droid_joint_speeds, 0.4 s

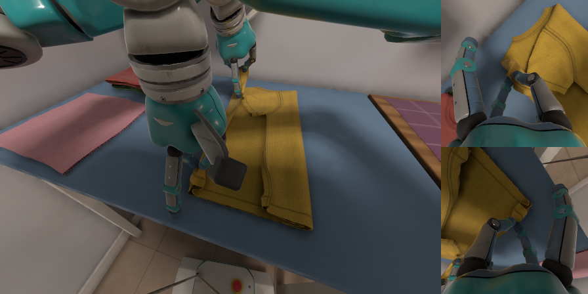R joints 70 5 -75 101 62 -98 24, 292 67 847, 9 -1 -100, 15 99 1, 0, tips 0 -6 123, 76 0 121, 0 6 125, -75 0 122. L joints 60 20 -53 85 -147 73 -29, 587 19 892, 57 -23 -79, -15 -97 17, 0, tips 0 5 124, 76 0 122, 0 -9 126, -75 0 122. Torso joints 436. Base. Head 9 46. Camera 157 12 1029, 69 10 -72, 15 -99 0

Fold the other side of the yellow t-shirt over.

[-0.04, 0.07, -0.03, 0.08, -0.02, 0.01, 0.01, 1.00, 0.000, 0.000, 0.000, 0.000, 0.000, 0.000, 0.000, 0.000, 0.000, 0.000, 0.000, 0.000, 0.03, -0.16, 0.04, -0.21, 0.16, -0.09, -0.03, 1.00, 0.000, 0.000, 0.000, 0.000, 0.000, 0.000, 0.000, 0.000, 0.000, 0.000, 0.000, 0.000, 0.000, 0.000, 0.000, 0.000, 0.00, 0.00]
